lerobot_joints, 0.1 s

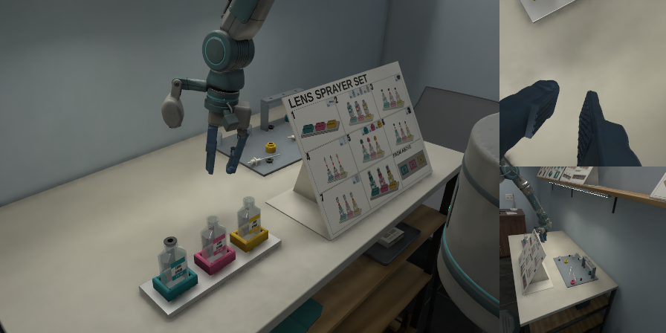R joints -18 53 96 14 24 50, 600 212 109, 9 13 -99, 70 70 15, 26. Torso joints 321. Base. Camera 3 714 532, 61 -63 -48, -72 -70 -1
{"j1.pos": -18.1, "j2.pos": 53.1, "j3.pos": 96.3, "j4.pos": 14.0, "j5.pos": 23.9, "j6.pos": 50.4, "grip.pos": 28, "t1.pos": 321.5, "forward.pos": 0.0, "left.pos": 0.0, "turn_left.pos": 0.0}

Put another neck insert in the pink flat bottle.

{"j1.pos": -10.7, "j2.pos": 55.4, "j3.pos": 93.4, "j4.pos": 18.7, "j5.pos": 28.3, "j6.pos": 28.2, "grip.pos": 28, "t1.pos": 321.5, "forward.pos": 0.2, "left.pos": -0.1, "turn_left.pos": 0.0}
